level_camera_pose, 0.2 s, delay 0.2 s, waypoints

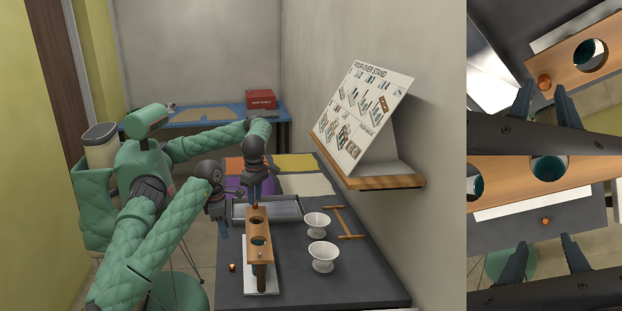R -62 637 930, 18 98 0, 0 0 -100, 47. L 47 625 1099, 0 100 0, -66 0 -75, 31. Base. Camera 1626, -2 38 93, 100 6 0
R485659483518598500500500400047 L512656525500600500434500425031 B500500500

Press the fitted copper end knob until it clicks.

R485660482 L512661525501600499434500425031
